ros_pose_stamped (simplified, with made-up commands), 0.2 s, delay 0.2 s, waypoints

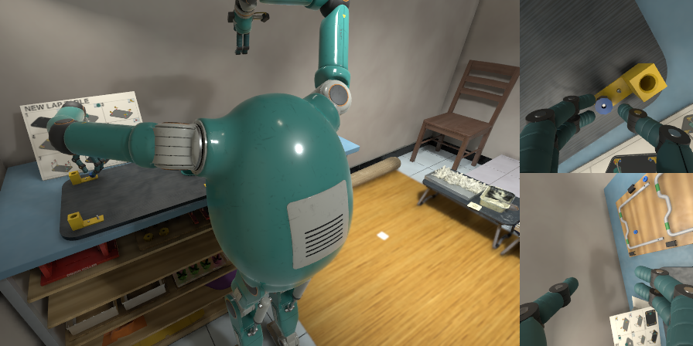R 397 -127 1340, 75 -24 -62, -59 18 -79, 69, tips 0 -44 145, 12 43 147, -12 43 147. L 584 453 900, -1 8 -100, 65 75 5, 27, tips 0 23 145, 12 -21 146, -12 -21 146. Base. Camera -548 377 1466, 72 -44 -54, -53 -85 -1
right_pose: {position: {x: 0.3967, y: -0.1268, z: 1.3403}, orientation: {x: -0.535, y: 0.723, z: -0.353, w: 0.257}}
right_gripper: {position: 0.0693}
right_thumb: {thumb_x: 0.0000, thumb_y: -0.0436, thumb_z: 0.1454}
right_index: {index_x: 0.0115, index_y: 0.0427, index_z: 0.1466}
right_middle: {middle_x: -0.0115, middle_y: 0.0427, middle_z: 0.1466}
left_pose: {position: {x: 0.5843, y: 0.4529, z: 0.8999}, orientation: {x: -0.349, y: -0.936, z: -0.035, w: 0.018}}
left_gripper: {position: 0.0269}
left_thumb: {thumb_x: 0.0000, thumb_y: 0.0228, thumb_z: 0.1451}
left_index: {index_x: 0.0115, index_y: -0.0213, index_z: 0.1461}
left_middle: {middle_x: -0.0115, middle_y: -0.0212, middle_z: 0.1464}
base: {forward: 0.0000, left: 0.0000, turn_left: 0.000}

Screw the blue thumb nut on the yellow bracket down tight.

right_pose: {position: {x: 0.3966, y: -0.1269, z: 1.3405}, orientation: {x: -0.535, y: 0.723, z: -0.353, w: 0.257}}
right_gripper: {position: 0.0696}
right_thumb: {thumb_x: 0.0000, thumb_y: -0.0439, thumb_z: 0.1451}
right_index: {index_x: 0.0115, index_y: 0.0428, index_z: 0.1463}
right_middle: {middle_x: -0.0115, middle_y: 0.0428, middle_z: 0.1463}
left_pose: {position: {x: 0.5821, y: 0.4533, z: 0.8978}, orientation: {x: 0.081, y: -0.996, z: -0.037, w: -0.004}}
left_gripper: {position: 0.0275}
left_thumb: {thumb_x: 0.0000, thumb_y: 0.0232, thumb_z: 0.1450}
left_index: {index_x: 0.0115, index_y: -0.0211, index_z: 0.1461}
left_middle: {middle_x: -0.0115, middle_y: -0.0216, middle_z: 0.1464}
base: {forward: 0.0002, left: 0.0006, turn_left: -0.001}
